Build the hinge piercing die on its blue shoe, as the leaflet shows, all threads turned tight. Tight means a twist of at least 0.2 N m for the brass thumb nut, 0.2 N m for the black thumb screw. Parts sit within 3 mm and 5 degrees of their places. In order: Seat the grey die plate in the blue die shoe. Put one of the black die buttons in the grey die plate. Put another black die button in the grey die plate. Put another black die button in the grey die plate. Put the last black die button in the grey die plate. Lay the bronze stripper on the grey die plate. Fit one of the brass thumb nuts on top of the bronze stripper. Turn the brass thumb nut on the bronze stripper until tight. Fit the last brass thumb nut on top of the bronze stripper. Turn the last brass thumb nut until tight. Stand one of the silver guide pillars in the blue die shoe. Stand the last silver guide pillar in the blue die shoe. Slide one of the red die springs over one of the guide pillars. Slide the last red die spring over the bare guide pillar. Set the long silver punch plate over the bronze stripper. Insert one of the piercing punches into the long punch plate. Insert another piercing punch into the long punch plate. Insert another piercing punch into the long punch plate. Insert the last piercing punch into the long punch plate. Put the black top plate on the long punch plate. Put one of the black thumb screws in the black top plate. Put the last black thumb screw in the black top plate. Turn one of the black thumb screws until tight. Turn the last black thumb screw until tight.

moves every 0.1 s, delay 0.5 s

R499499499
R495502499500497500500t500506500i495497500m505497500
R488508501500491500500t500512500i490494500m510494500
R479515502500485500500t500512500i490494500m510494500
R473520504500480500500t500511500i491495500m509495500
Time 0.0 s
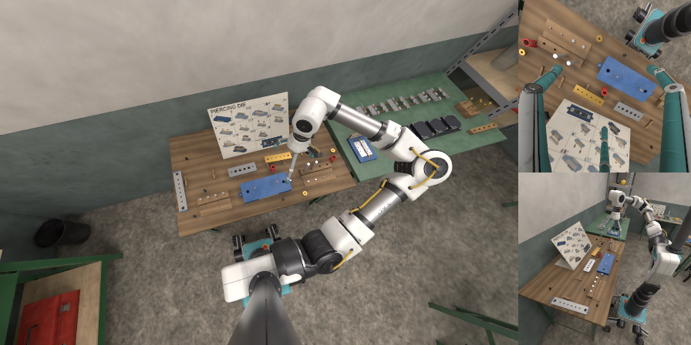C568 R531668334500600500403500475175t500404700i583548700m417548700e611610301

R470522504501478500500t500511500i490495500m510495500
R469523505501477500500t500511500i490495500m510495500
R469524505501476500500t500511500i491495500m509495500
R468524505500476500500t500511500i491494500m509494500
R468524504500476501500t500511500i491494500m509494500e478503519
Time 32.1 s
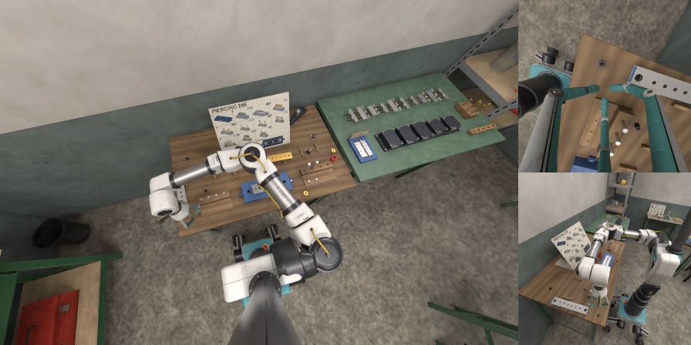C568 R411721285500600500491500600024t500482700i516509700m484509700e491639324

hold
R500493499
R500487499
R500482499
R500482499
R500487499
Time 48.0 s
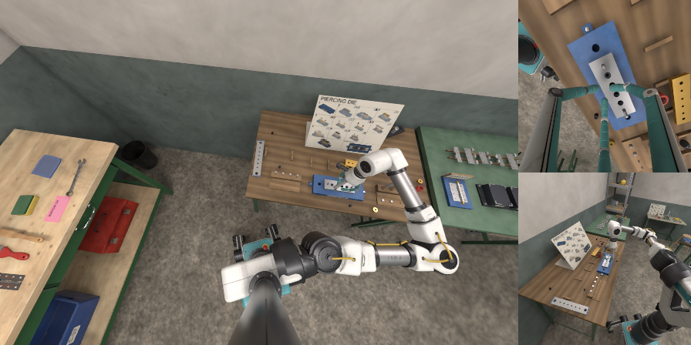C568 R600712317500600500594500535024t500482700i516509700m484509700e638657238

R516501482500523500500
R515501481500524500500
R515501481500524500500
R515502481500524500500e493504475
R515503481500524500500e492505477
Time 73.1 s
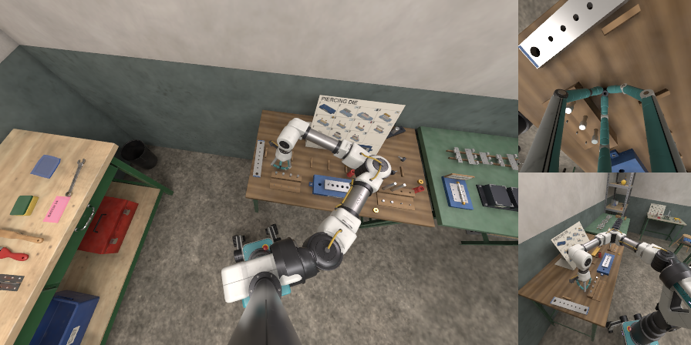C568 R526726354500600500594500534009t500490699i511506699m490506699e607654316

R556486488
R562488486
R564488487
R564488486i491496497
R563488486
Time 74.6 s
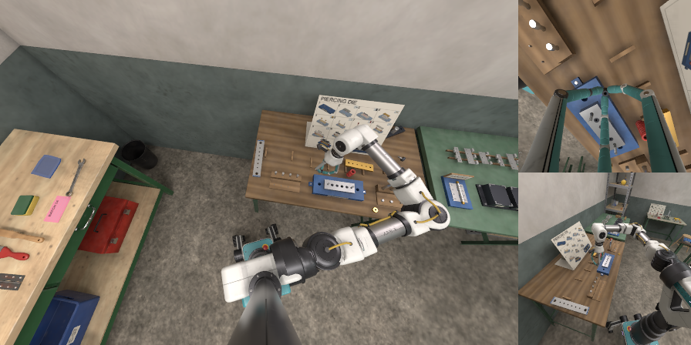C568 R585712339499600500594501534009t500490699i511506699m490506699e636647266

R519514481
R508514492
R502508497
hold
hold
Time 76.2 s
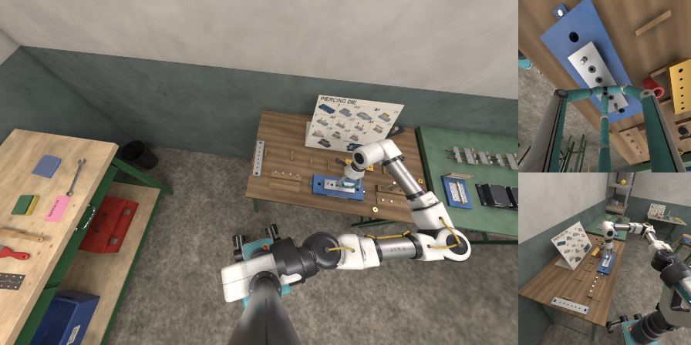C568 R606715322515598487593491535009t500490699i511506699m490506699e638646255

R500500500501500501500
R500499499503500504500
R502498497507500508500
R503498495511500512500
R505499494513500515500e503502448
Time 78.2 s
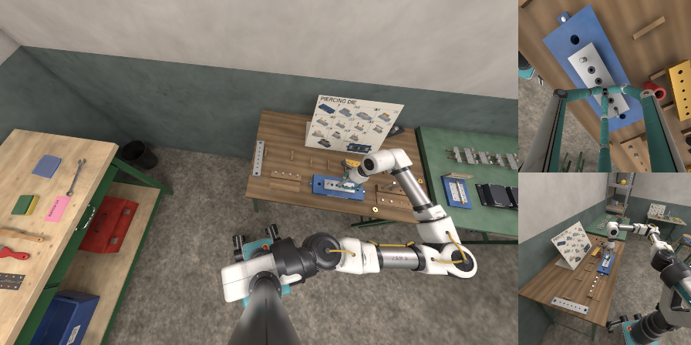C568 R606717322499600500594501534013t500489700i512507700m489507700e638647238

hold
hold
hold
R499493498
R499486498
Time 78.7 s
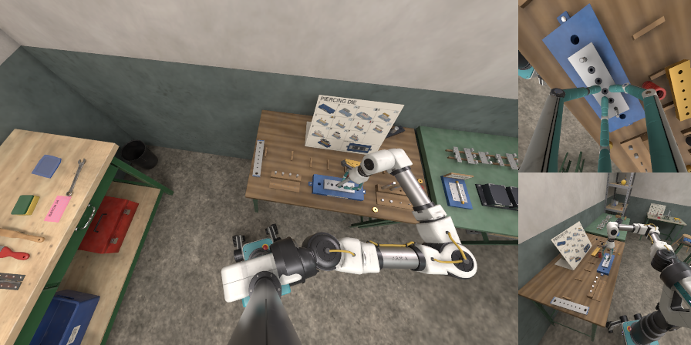C568 R606717322499600500594501534019t500484700i514508700m486508700e638647238

R499475499
R499469499
R499469499
R499475499
R499484499
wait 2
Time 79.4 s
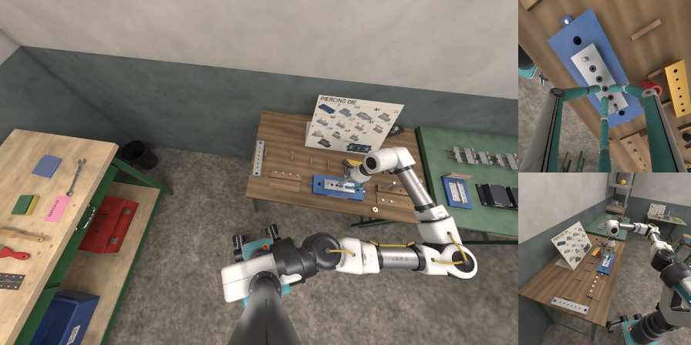C568 R606711322499600500594500534019t500484700i514508700m486508700e638646239

hold
hold
B498498500
B490489500
B480476499
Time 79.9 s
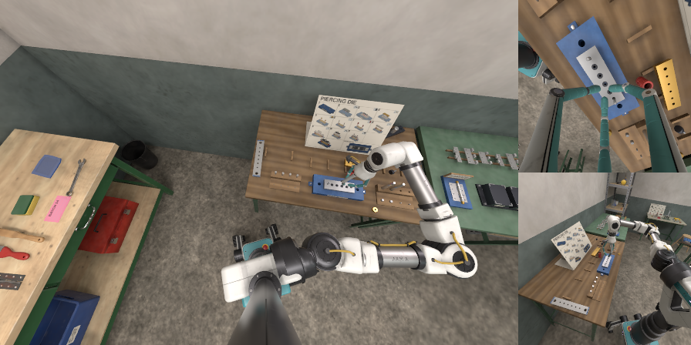C568 R606704322499600500594501534019t500484700i514508700m486508700e639646240

B472464499
B466457499
B464455499
B465457499
B470464499
B477474499
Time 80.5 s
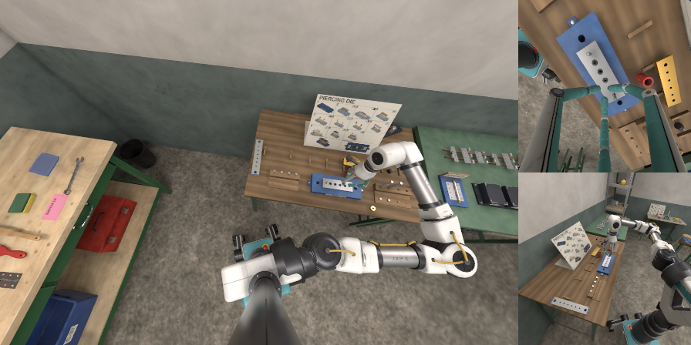C568 R609704322500600500594500534019t500484700i514508700m486508700e645646239

B488487499
hold
hold
hold
hold
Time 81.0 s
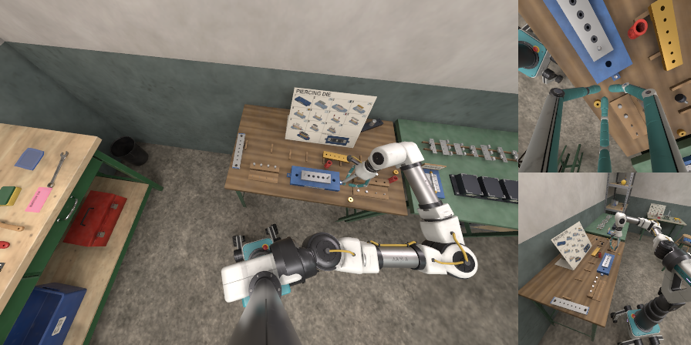C568 R605705322499600500594501534019t500484700i514508700m486508700e638646239

hold
hold
hold
hold
hold
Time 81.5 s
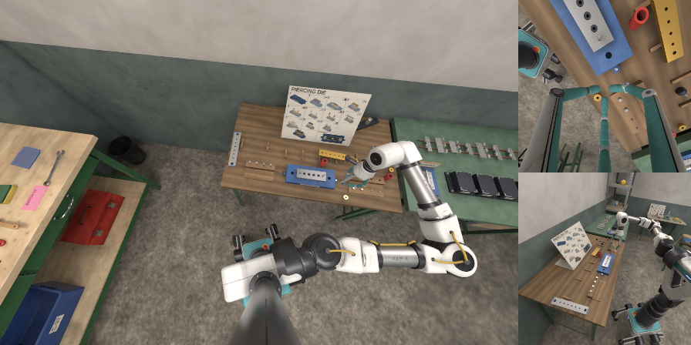C568 R605704322500600500594500534019t500484700i514508700m486508700e639646240

R499499500500499500500
R499500508500495500500t500494500i505503500m495503500
R499501517500490500500t500489500i509506500m490506500
R498503528500484500500t500484500i513508500m486508500
R498504535501481501500t500483500i515509500m485509500
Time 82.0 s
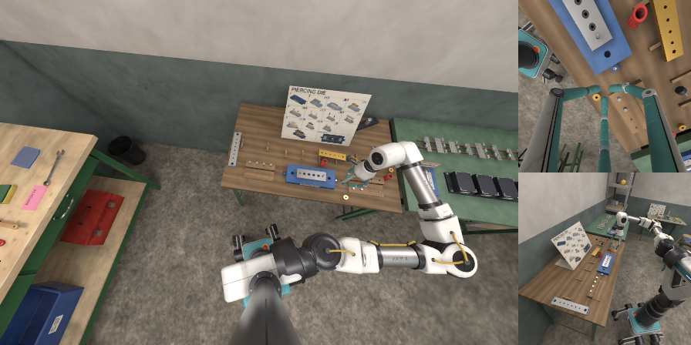C568 R606705322499600500594501534019t500484700i514508700m486508700e638646240

R497505539501478501500t500487500i512507500m488507500
R498505540501478501500
R498505540501477500500
R498505540501478500500
R497504540502477500500
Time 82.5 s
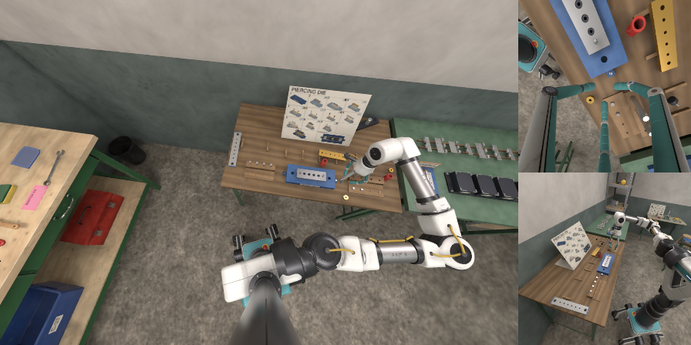C568 R606706330499600499588501548052t500467700i527516700m472516700e639646248

R497504540502477501500
R498505540502477501500
R498505539501478501500
R498505540502478500500
R497505539502478500500
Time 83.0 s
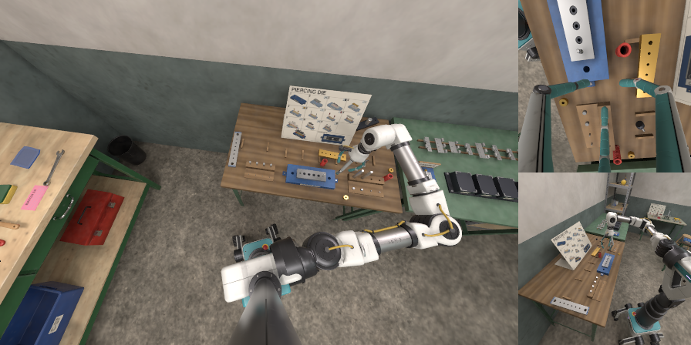C568 R605709348498600500565502576067t500460700i534520700m465520700e637647263

R498508536502478500500
R498511531502480500500
R499517522501486500500
R499519513
R499515505
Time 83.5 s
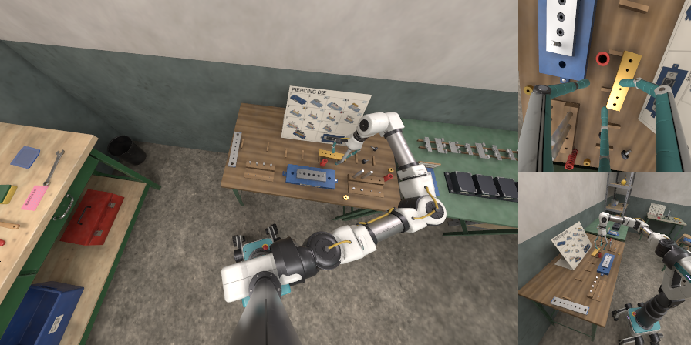C568 R605711364496600500540502592067t500460700i534520700m465520700e633648278

hold
hold
hold
hold
hold
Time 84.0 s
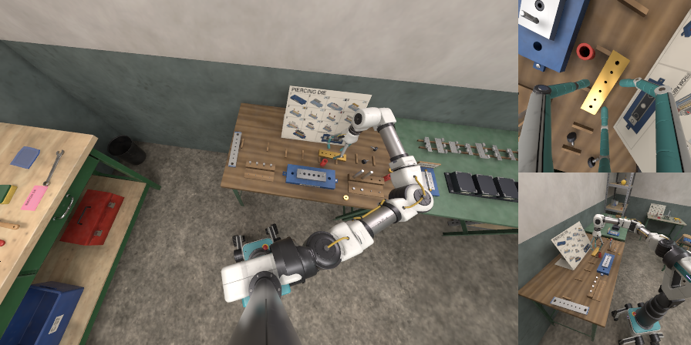C568 R605718373496600500522501597067t500460700i534520700m465520700e629650286

hold
R500498499
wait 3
R499505499
R499511499
R499516499
R499516499
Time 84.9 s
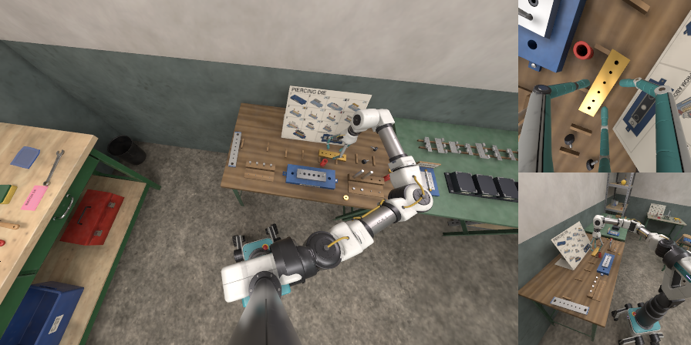C568 R605719373496600500522501597067t500460700i534520700m465520700e629650286

hold
R499505498
hold
Rt500503500i497498500m503498500
Rt500505500i495497500m505497500
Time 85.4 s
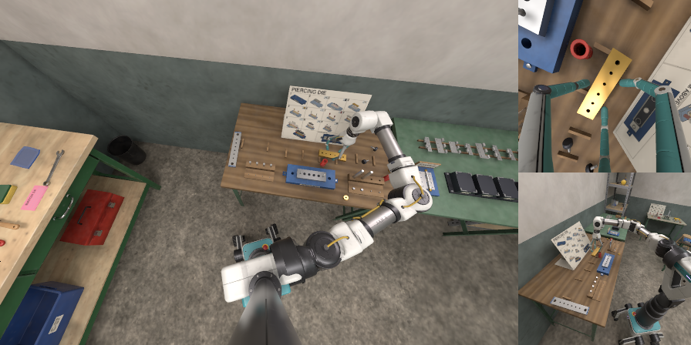C568 R605723373496600500522501597067t500460700i534520700m465520700e629651286

Rt500505500
R499498499t500505500i495497500m500500499
Rt500505500i495497500m499500500
Rt500501500i495496500
Ri495496499
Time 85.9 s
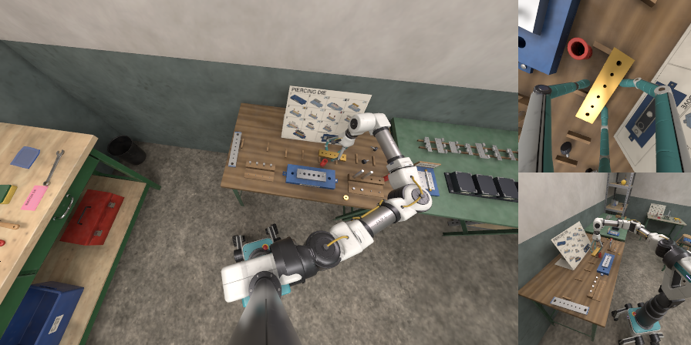C568 R605725373496600500522501597061t500464700i532519700m468519700e629651286

hold
Ri495495499
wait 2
Rt500506498i495495498m507496498
Rt500514497i486490496m516491496
Rt500521495i477484492m524486493
Rt500522494i479483492m518486494
Rt500525493i485481493m511485496
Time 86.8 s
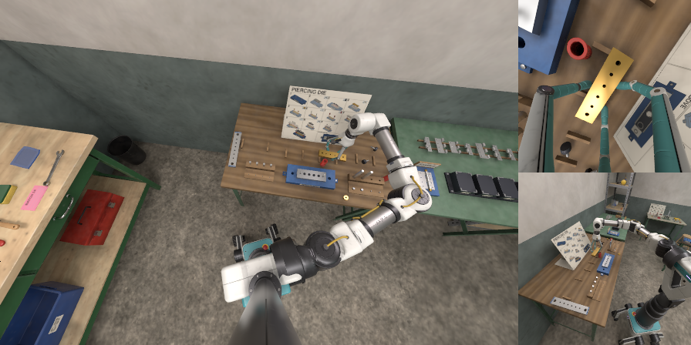C568 R605725373496600500523501597056t500465700i526517700m468519700e629651286

Rt500523495i493481496m505484498
Ri495479496m504483498
Ri496478496m504482497
hold
Rt500524494i497479496m503483497
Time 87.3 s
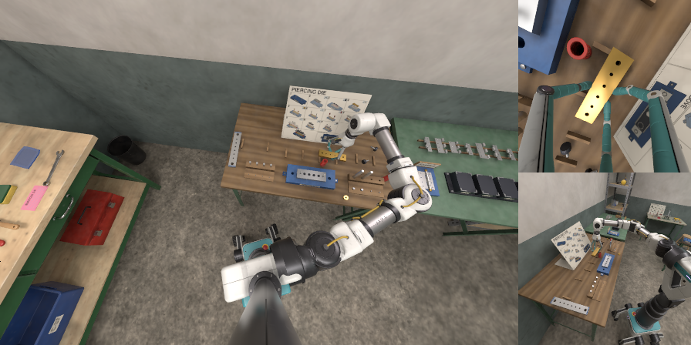C568 R605725373496600500522501597038t500466699i513515697m482515697e629651286

R499494498i498478496m502483497
R499487498
R497473497i499478496m500483497
R494457495
R485447487i499480496m499483497
R474449477500499499500
R463460467500498499500
R454474460500497498500
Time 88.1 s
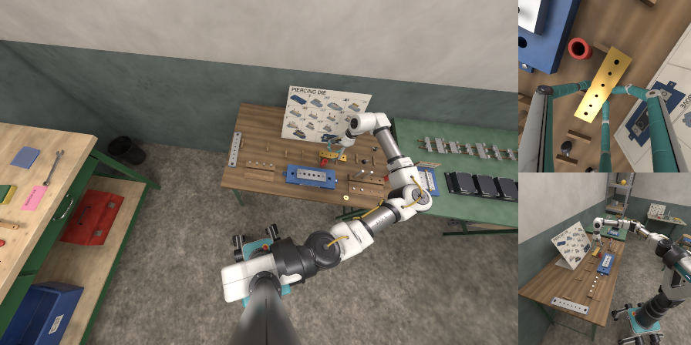C568 R605722373496600500522501597039t500464700i514513697m482513697e629651285

R450486455
R448493454499498499500
R448496454499498499500
R449496454498497499500
R456499460
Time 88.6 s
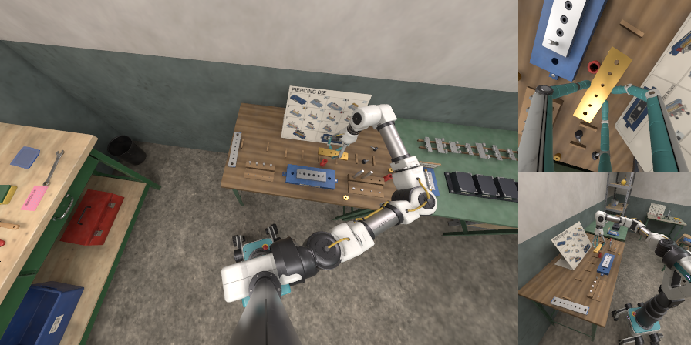C568 R594706364497600501521499598039t500464700i513512697m481512697e631648282

R467504470
R480508482499499500500
hold
R496501496
Rt500527493i500481497m500485498
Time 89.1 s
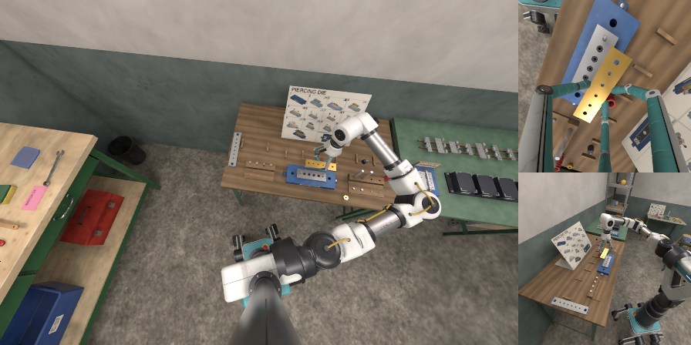C568 R573705346500600501517499598039t500464700i513512697m481512697e632648280

hold
hold
R499498498
R499500497499499500500
R499501497
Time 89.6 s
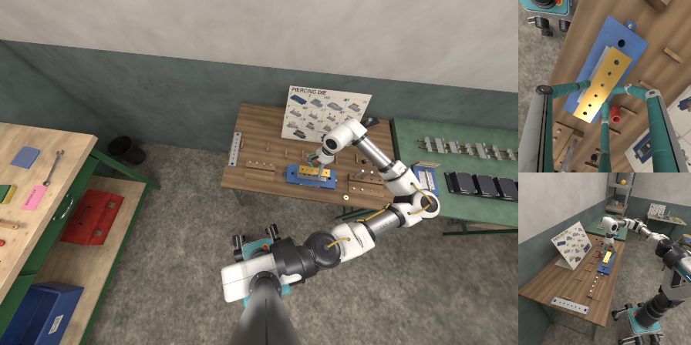C568 R569707342500600500517500599039t500464700i513512698m481512698e632649281

R499501498
R499500499
R499500499
R499500499
R499500498
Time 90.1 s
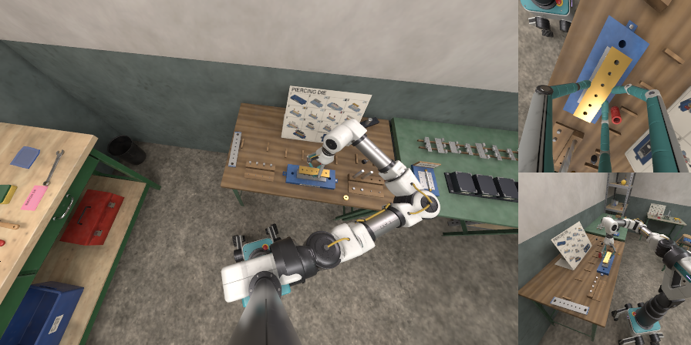C568 R569708341500600499516501599039t500464700i513512698m481512698e632649280

R499501498
R499501498
hold
hold
hold
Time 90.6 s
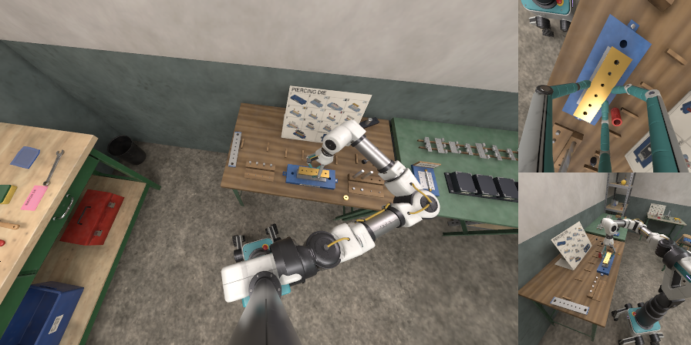C568 R568710341500600499516501599039t500464700i513512698m481512698e632649280

hold
R499505499
R499512499
R499514498
R499510498
R499504498
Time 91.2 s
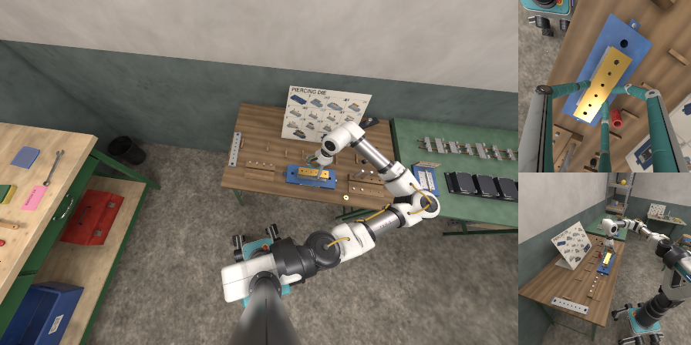C568 R568711341500600499516501599039t500464700i513512698m481512698e632649280

R499502499501500500500t500521495i496492498m500489498
R499499498t500507499i500495500m500496500
Rt500499500i501500500m499500500
Rt500498500i502500500m499500500
Rt500498500i503500500m498500500
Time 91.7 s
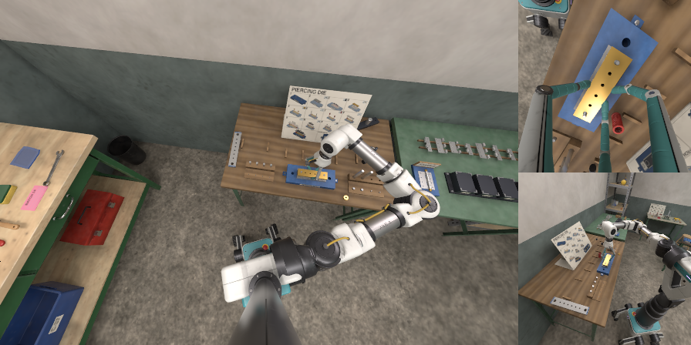C568 R568716341500600499516501599039t500464700i513513698m481512698e632650280

Rt500498500i503500500m497500500
Rt500495500i509502500m492503500
Rt500496500i517505501m487505501
Rt500499500i521505501m488505501
R499496498t500502500i511503501m494502501
R500487499t500504500i503500501
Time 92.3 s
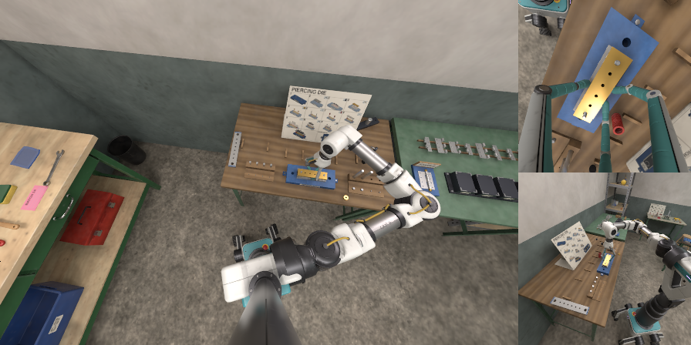C568 R568717341500600500516500599044t500461700i515515698m479515698e632649279

R502475499i496498501m503498501
R510462501500501500500t500508500i491495500m508495500
R521458503500505500500t500512500i489494500m510494500
R534465506500511500500t500512500i495497500m505497500
R544479508499517500500t500506500i495497500m504498500
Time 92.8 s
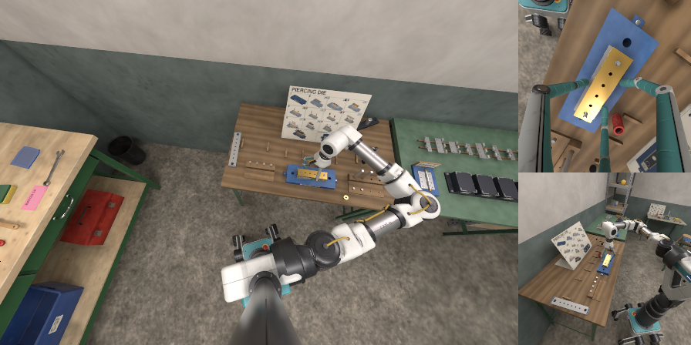C568 R569716341500600500516500599067t500459700i534520699m467519699e632649279

R554493510499521500500t500502499i496498499m503498499
R560502512500523499500t500507498i489494497m511494497
R564507512500524499500t500502500i499499500m502499500
R566509512501524499500t500505499i495497499m504498499
R566510512500523499500t500497501i505503502m496503502
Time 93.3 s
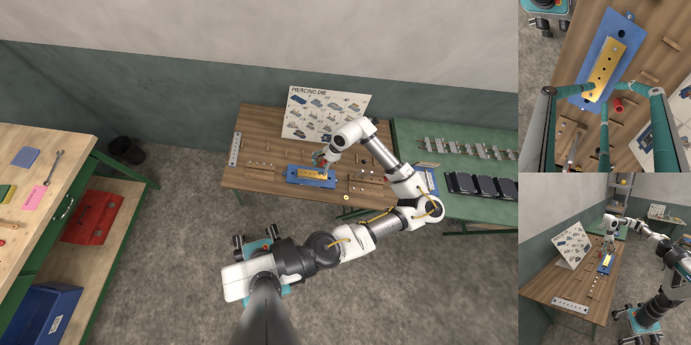C568 R581702344499600500528501596041t500473700i523514700m476514699e634647276

R566510512501523499500i503502501m497502501e503499489
R566509512500523499500e502502493
R566509512501524499500
R567509510501523499500
R567509507501523499500
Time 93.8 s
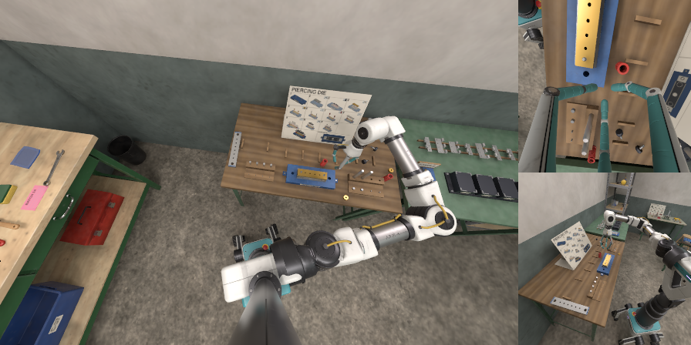C568 R605705349499600499556501583029t500478698i518510698m482511698e636645266

R567509503500523499500
R567509500501524499500
R567509497501524498500
R567509493500523498500
R566508489500523499500
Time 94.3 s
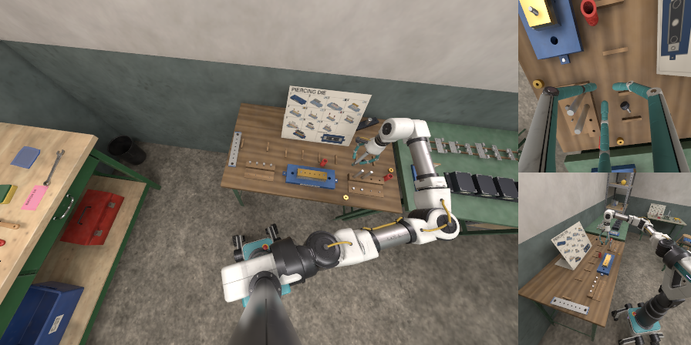C568 R633710353499600499580501559037t500475699i521512700m479513699e637645264

R565509487500522499500
R565509485501522499500
R560509485501521498500
R546512488500516498500
R529513492500510499500
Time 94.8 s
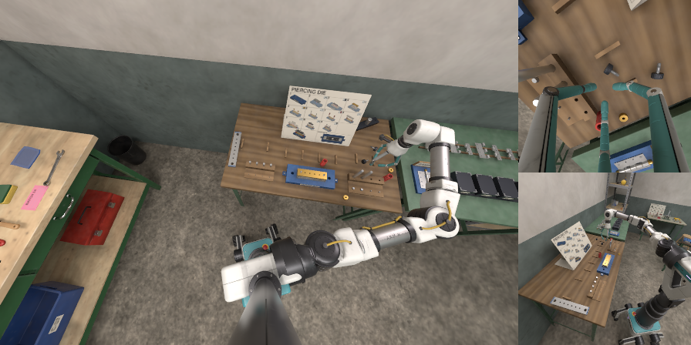C568 R661714352499600499596501529037t500475699i521512700m479513699e636646266

R513510495500505499500
R504504497
hold
hold
hold
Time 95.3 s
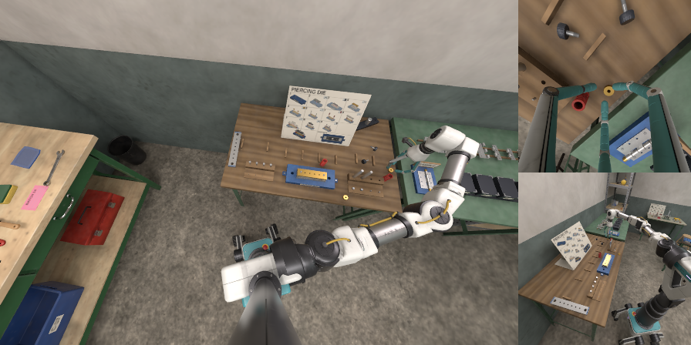C568 R684719347499600500600501502037t500475699i521512700m479513699e634647271

R498505499
R497511499
R497516499
R497515499
R498510498
hold
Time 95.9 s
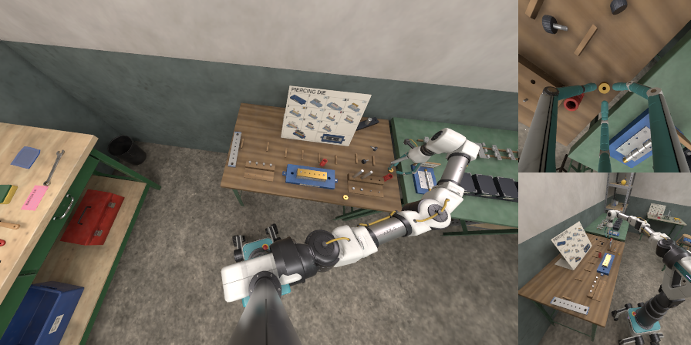C568 R685721347500600500600500501037t500475699i521512700m479513699e634647271

R499500498
Rt500503500i497498500m502499500
Rt500505500i496497500m504498500
Ri496497500
Rt500505500i495498500m504498500
